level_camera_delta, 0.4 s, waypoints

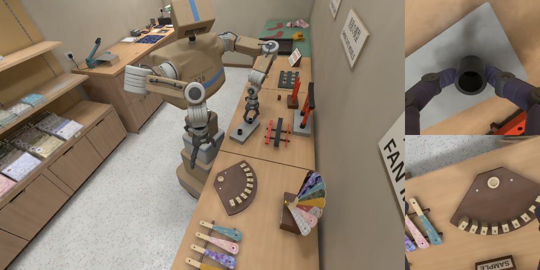R -57 635 526, 0 100 0, 66 0 75, 126, tips 0 -74 146, 0 74 147. L 242 829 964, -1 100 -1, 94 1 34, 24, tips 0 19 145, 0 -22 146. Base. Camera 885, -7 70 72, 100 10 0

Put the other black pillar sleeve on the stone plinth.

R500500500500500500500 L500500500500500500507t500505500i500495500 B500500500
